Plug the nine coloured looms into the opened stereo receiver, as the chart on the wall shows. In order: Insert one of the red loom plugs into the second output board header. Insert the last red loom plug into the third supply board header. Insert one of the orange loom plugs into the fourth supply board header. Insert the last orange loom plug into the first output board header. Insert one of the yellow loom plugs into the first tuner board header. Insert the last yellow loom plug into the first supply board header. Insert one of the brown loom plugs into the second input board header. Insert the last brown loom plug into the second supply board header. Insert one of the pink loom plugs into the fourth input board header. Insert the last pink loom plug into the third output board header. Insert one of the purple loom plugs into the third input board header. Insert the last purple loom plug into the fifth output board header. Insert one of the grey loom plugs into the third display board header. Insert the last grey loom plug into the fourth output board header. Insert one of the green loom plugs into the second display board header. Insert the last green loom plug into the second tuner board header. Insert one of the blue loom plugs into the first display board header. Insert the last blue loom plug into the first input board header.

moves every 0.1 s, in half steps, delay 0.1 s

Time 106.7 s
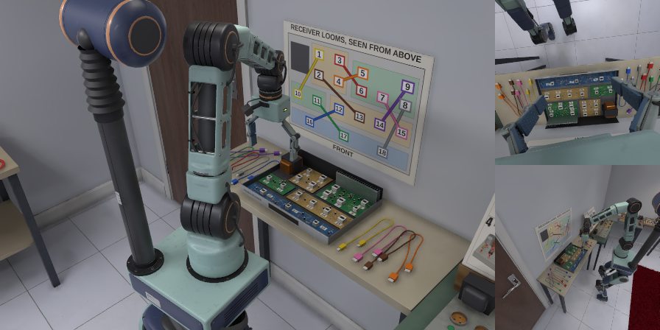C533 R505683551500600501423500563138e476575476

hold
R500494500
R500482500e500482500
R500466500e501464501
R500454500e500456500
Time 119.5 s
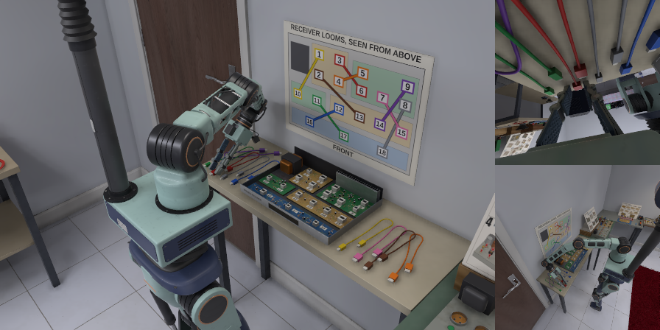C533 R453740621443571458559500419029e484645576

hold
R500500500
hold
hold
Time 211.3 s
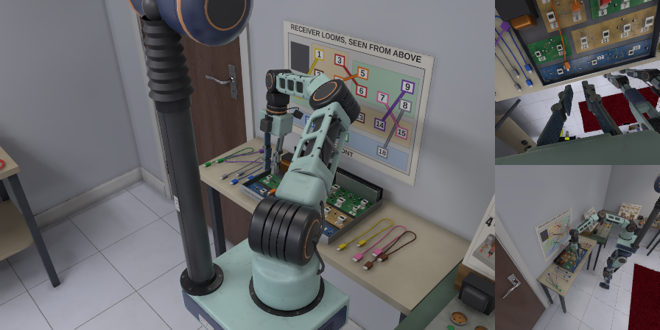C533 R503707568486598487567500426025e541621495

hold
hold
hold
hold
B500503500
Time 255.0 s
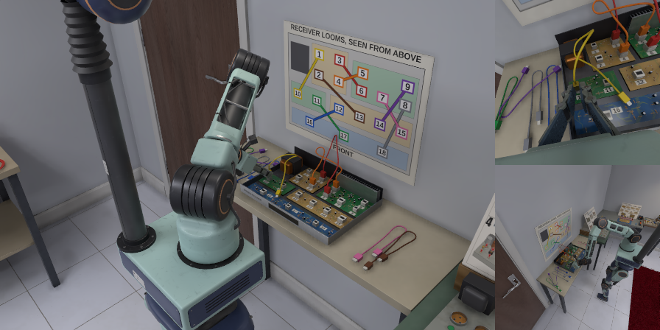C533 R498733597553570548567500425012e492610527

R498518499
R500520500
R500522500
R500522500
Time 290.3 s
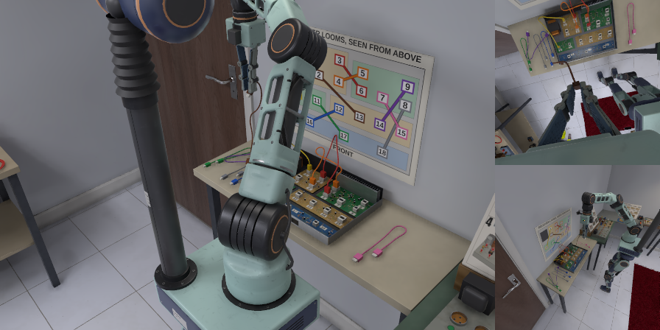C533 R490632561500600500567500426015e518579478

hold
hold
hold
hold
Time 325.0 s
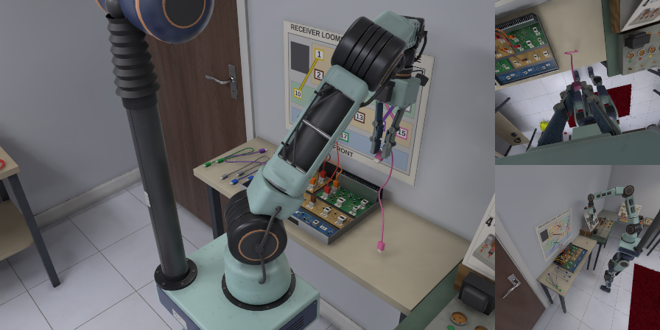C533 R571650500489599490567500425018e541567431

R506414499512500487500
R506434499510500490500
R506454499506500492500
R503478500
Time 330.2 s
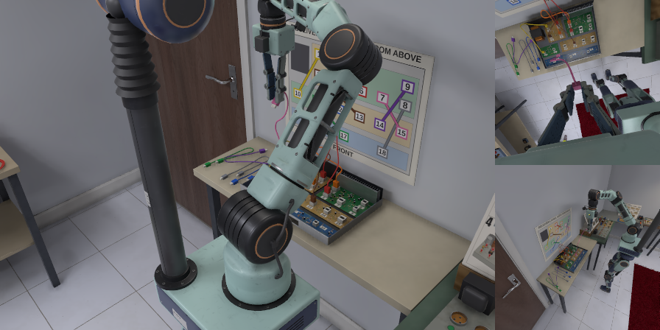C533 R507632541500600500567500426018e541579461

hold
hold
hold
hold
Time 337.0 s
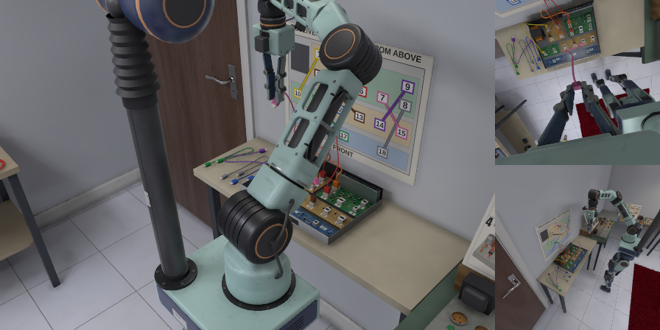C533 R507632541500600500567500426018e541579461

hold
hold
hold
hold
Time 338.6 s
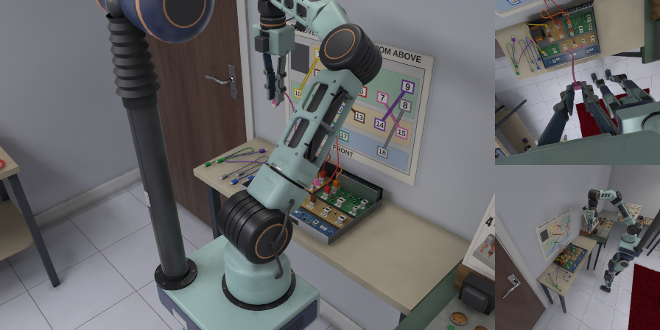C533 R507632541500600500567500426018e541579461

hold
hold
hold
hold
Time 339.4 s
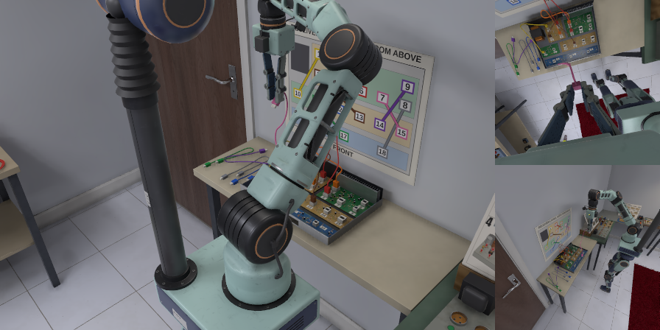C533 R507632541500600500567500426018e541579461

hold
hold
hold
hold
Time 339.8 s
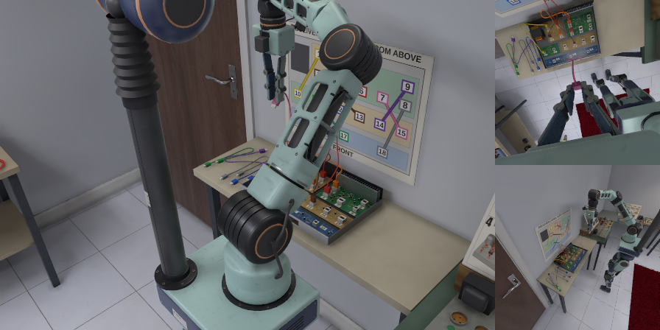C533 R507632541500600500567500426018e541579461

hold
hold
hold
hold
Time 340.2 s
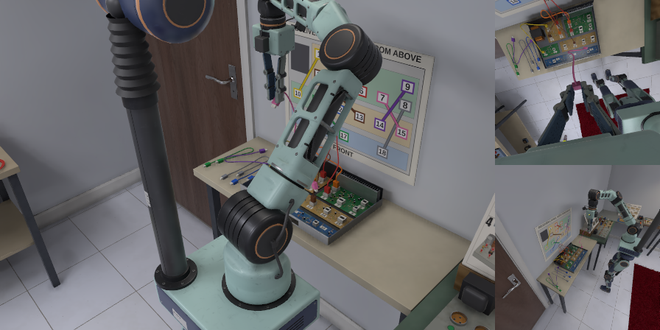C533 R507632541500600500567500426018e541579461

hold
hold
hold
hold
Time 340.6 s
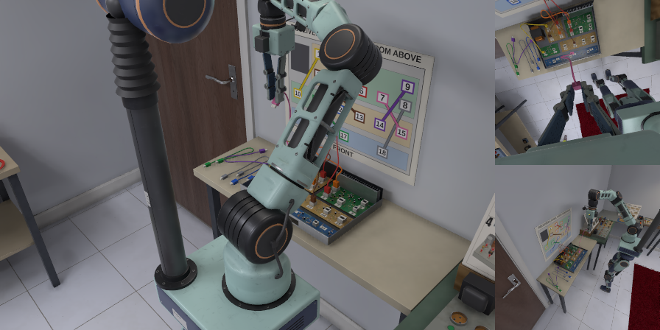C533 R507632541500600500567500426018e541579461

hold
hold
hold
hold
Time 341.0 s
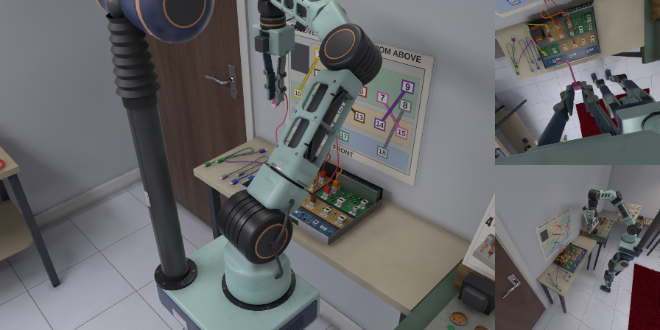C533 R507632541500600500567500426018e541579461

hold
hold
hold
hold
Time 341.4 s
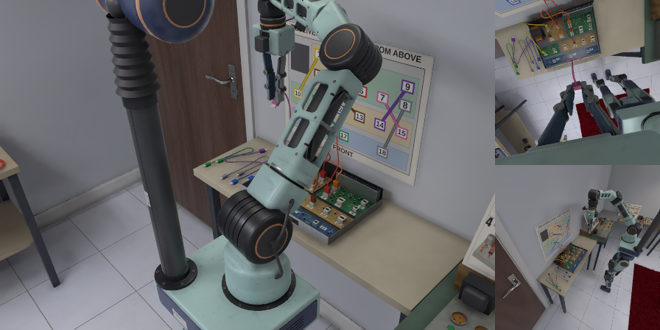C533 R507632541500600500567500426018e541579461

hold
hold
hold
hold
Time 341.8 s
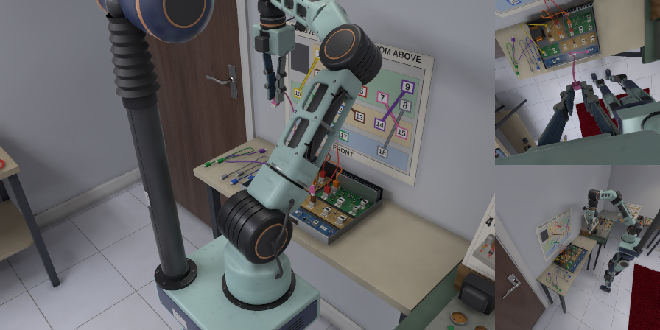C533 R507632541500600500567500426018e541579461

hold
hold
hold
hold
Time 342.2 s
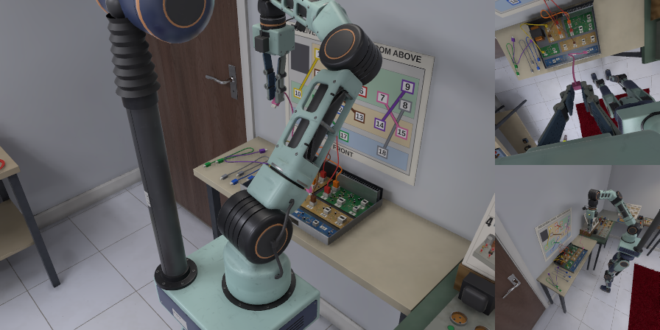C533 R507632541500600500567500426018e541579461

hold
hold
hold
hold
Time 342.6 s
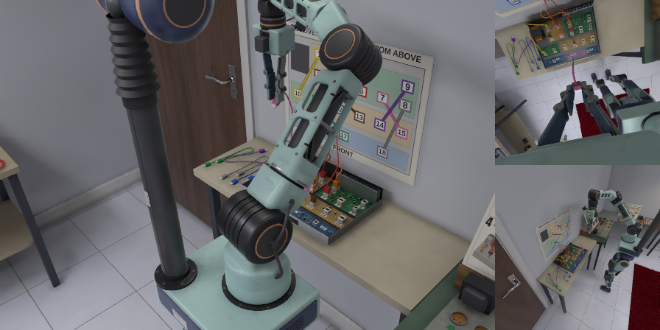C533 R507632541500600500567500426018e541579461

hold
hold
hold
hold
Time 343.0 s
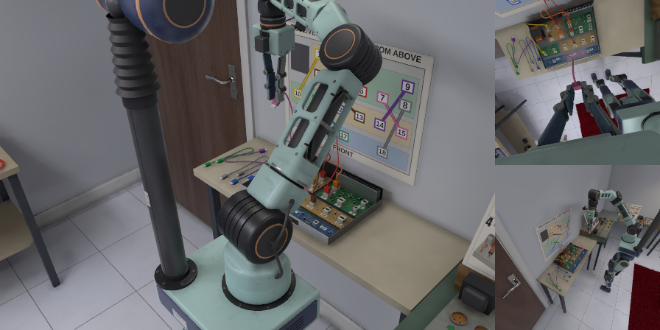C533 R507632541500600500567500426018e541579461

hold
hold
hold
hold
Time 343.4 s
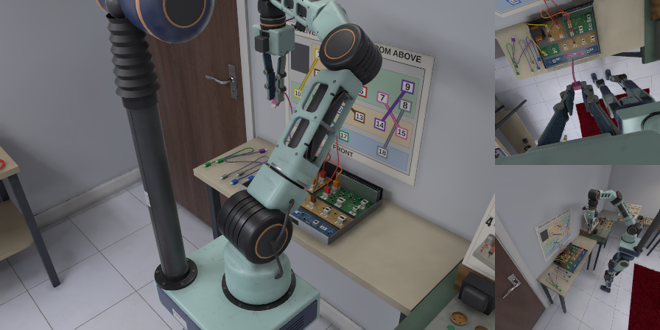C533 R507632541500600500567500426018e541579461

hold
hold
hold
hold
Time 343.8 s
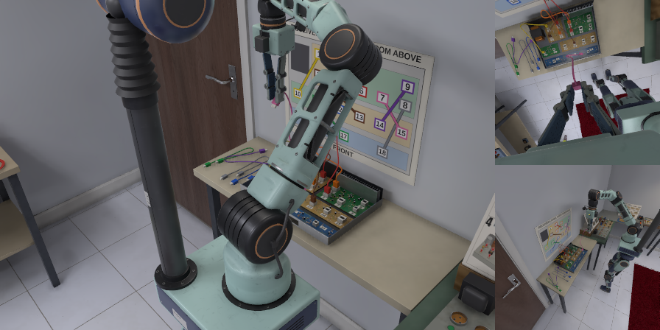C533 R507632541500600500567500426018e541579461

hold
hold
hold
hold
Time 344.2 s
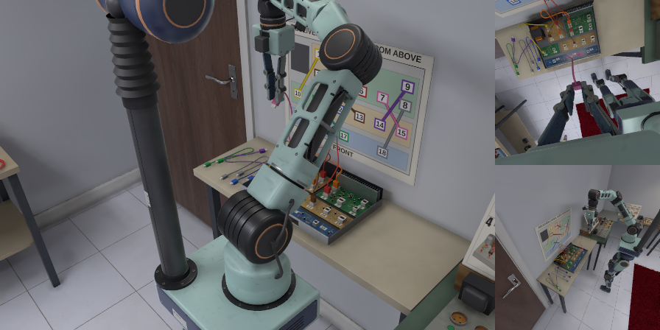C533 R507632541500600500567500426018e541579461

hold
hold
hold
hold
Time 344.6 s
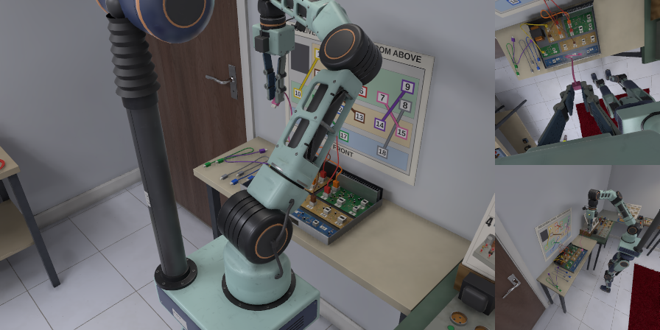C533 R507632541500600500567500426018e541579461

hold
hold
hold
hold
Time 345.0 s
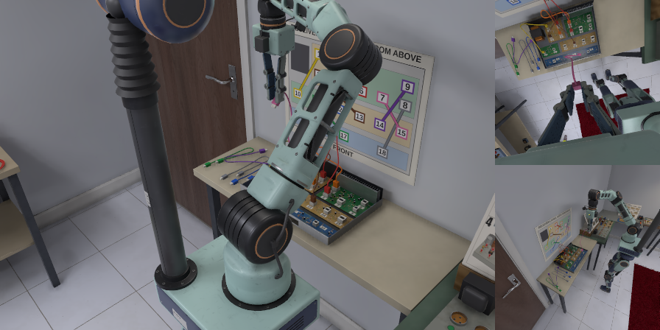C533 R507632541500600500567500426018e541579461

hold
hold
hold
hold
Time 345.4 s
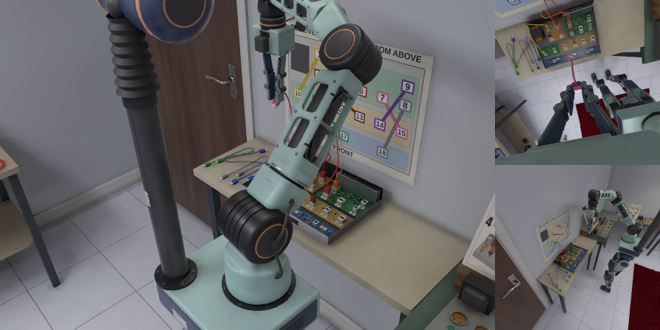C533 R507632541500600500567500426018e541579461

hold
hold
hold
hold
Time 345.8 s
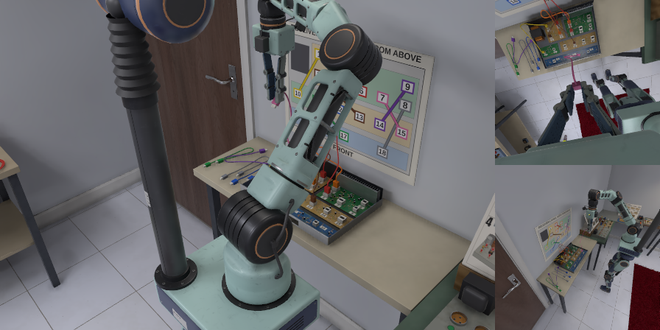C533 R507632541500600500567500426018e541579461

hold
hold
hold
hold
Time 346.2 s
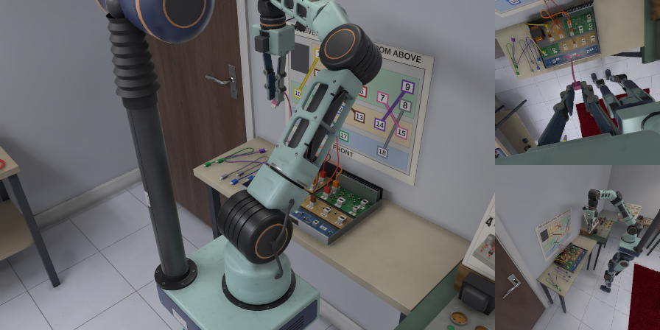C533 R507632541500600500567500426018e541579461

hold
hold
hold
R500502500
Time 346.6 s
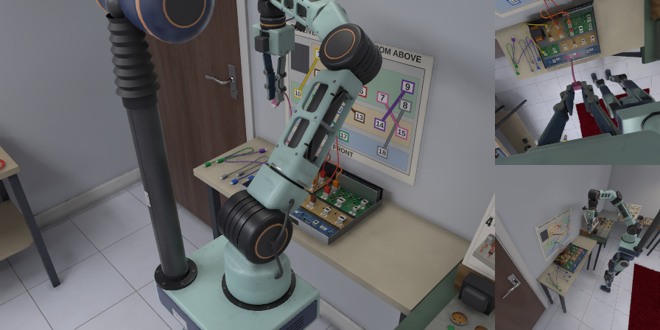C533 R507632541500600500567500426018e541579461

R498512503
R495522506
R494526508
R493526507
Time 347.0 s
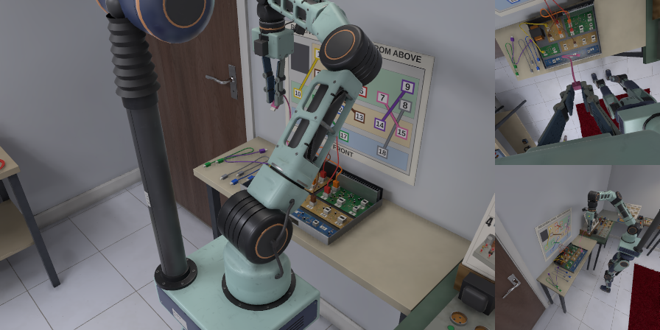C533 R507635542500600500567500426018e541579462

R493526507
R495526506
R495526506
R494526508
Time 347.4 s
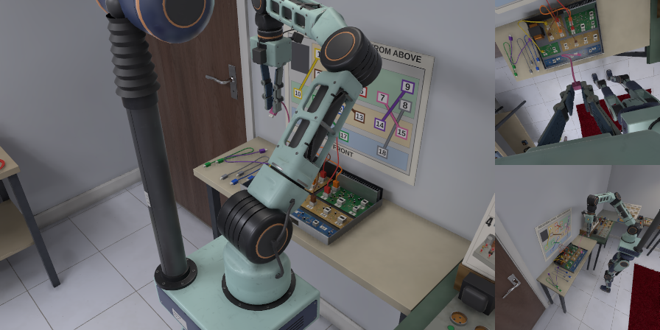C533 R506640543500600500567500426018e542581463

R494528508
R494536508
R495556506
R496576505e519526511
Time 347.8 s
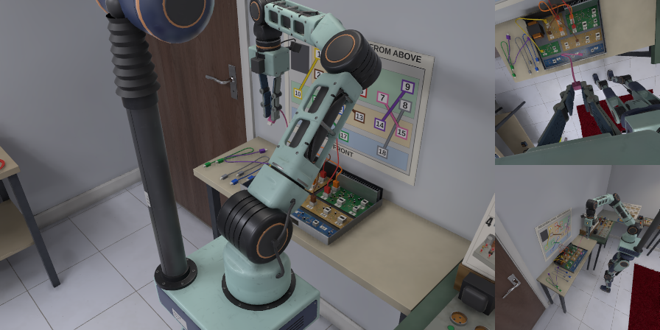C533 R504648545500600500567500425018e542583465

R503594502503500500500e526532509
R514600498505500496500e526526499
R536590491512500487500e524508480
R559580486520500480500
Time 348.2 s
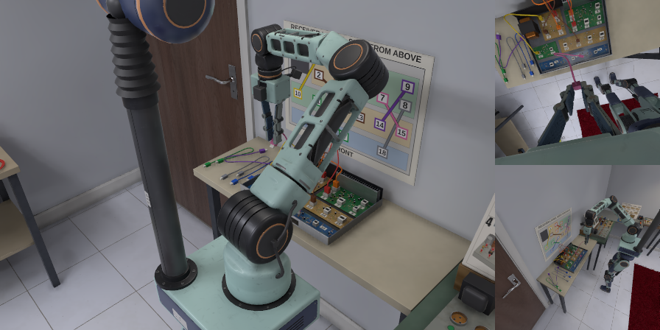C533 R506669545503600502567500426018e546589467

R573570484523500475500
R580566482524500473500
R582564483526500472500e509482464
R582562483526500472500
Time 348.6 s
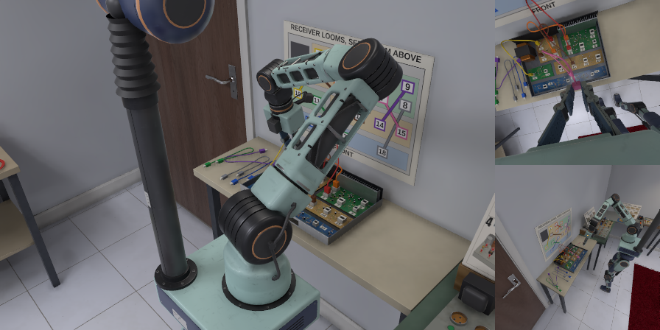C533 R522684542522596519567500425018e550586459

R582562483524500473500
R580562482524500473500e508506496
R579562483523500472500e520526507
R576566484523500472500e530546517
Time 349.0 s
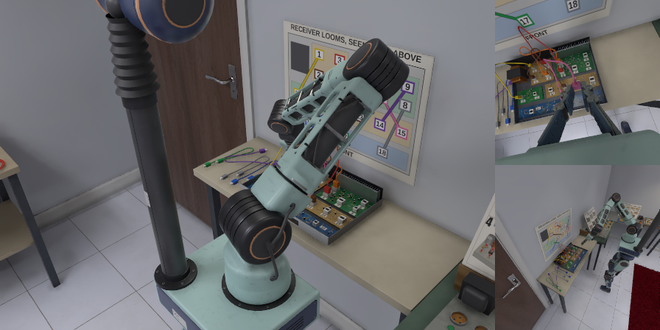C533 R540698538540584536567500426018e552584455

R563568489521500478500e534562525
R546572491517500483500e536574529
R529576494511500488500e531580532
R514572498e521576532
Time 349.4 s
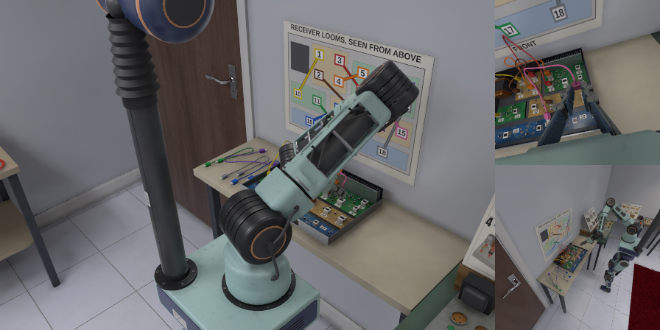C533 R551712535550573546567501426018e559597460

R504560501e513558527
R502544501e505542521
R500524500e502524511
Re500508503
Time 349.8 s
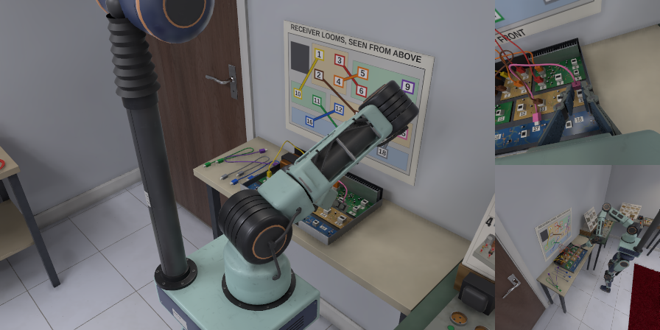C533 R553725535552571547567500426018e562610465

R501500498
hold
hold
hold
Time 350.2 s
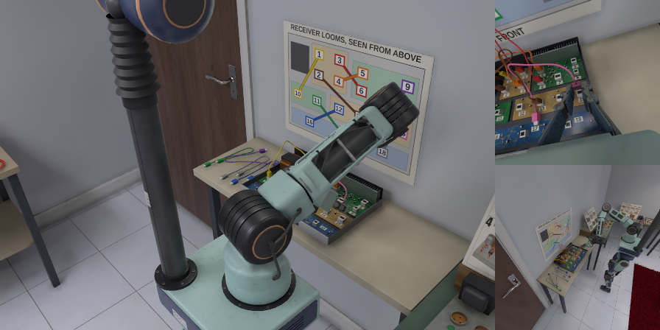C533 R553726535552571548567500426018e563611465

hold
R498506499
R497514498
R498518496
R498516496
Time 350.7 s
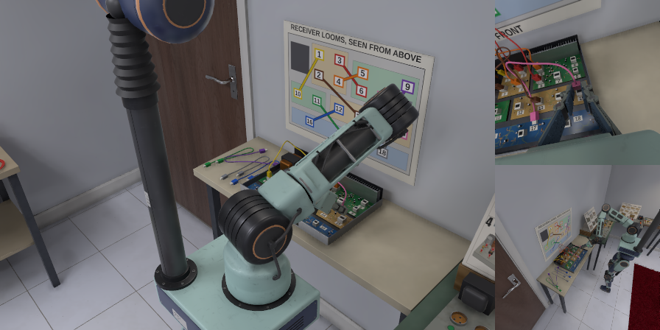C533 R553728535552571547567500426018e563612466

R498512499
R502510501
R503510502
R502510501
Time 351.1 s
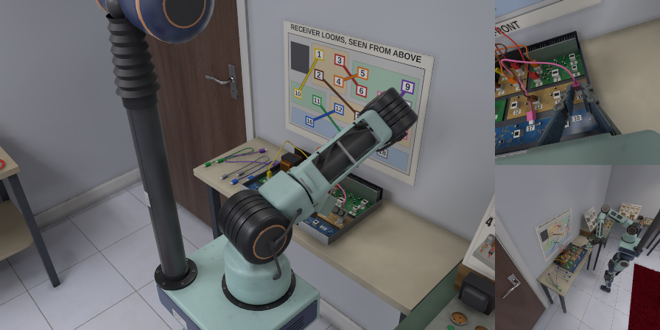C533 R553731535552571547567500426018e563614467

R500512500
R500514500
R500512500
hold
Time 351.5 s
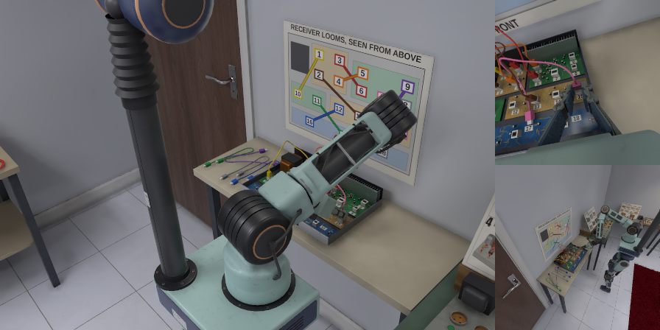C533 R553732534553570548567500426018e563616468

hold
R502514501
R502518501
R502522501e502520504
R502522501e503520502
